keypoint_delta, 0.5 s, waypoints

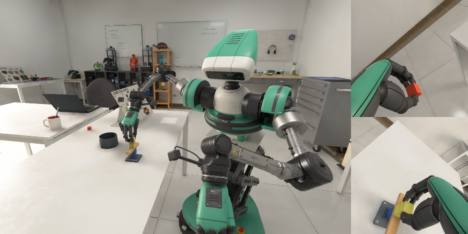R -214 381 793, -1 100 0, -28 0 -96, 20, tips 15 27 125, 24 61 126, 6 63 125, -10 43 56, -22 42 51. L 67 399 287, 0 100 1, 17 -1 99, 19, tips 15 -28 124, 24 -63 125, 6 -62 125, -10 -43 56, -22 -42 51. Base. Camera 497, 0 32 95, 100 0 0

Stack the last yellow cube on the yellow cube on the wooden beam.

R500506500497500485505500514t502511498i499492497m500498499r500500500l500500500 L500500500497500485502500515t501488497i499505499m499506498r500500500l500500500 B500500500
